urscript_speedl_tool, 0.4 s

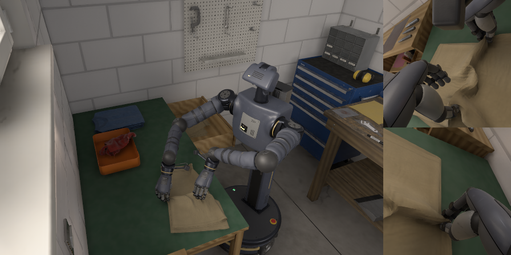R -121 1148 972, 1 100 2, -27 2 -96, 0, tips 13 37 124, 22 51 126, 4 52 127, -12 47 121, -28 49 109. L 54 1102 979, -1 100 0, 56 0 83, 48, tips 15 -15 124, 21 -78 125, 4 -79 125, -13 -79 122, -28 -81 109. Base. Camera 1333, 0 58 82, 100 -1 0

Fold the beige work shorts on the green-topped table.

speedl(in_tool([0.000, 0.000, 0.000, 0.00, 0.00, 0.00]), a=5) # right
rq_move(255) # right
set_thumb([0.000, 0.000, 0.000]) # right
set_index([0.000, 0.000, 0.000]) # right
set_middle([0.000, 0.000, 0.000]) # right
set_ring([0.000, 0.000, 0.000]) # right
set_little([0.000, 0.000, 0.000]) # right
speedl(in_tool([-0.015, 0.025, -0.020, -0.01, 0.00, -0.42]), a=5) # left
rq_move(128) # left
set_thumb([0.000, 0.000, 0.000]) # left
set_index([0.000, 0.000, 0.000]) # left
set_middle([0.000, 0.000, 0.000]) # left
set_ring([0.000, 0.000, 0.000]) # left
set_little([0.000, 0.000, 0.000]) # left
set_base([0.000, 0.000, 0.000])
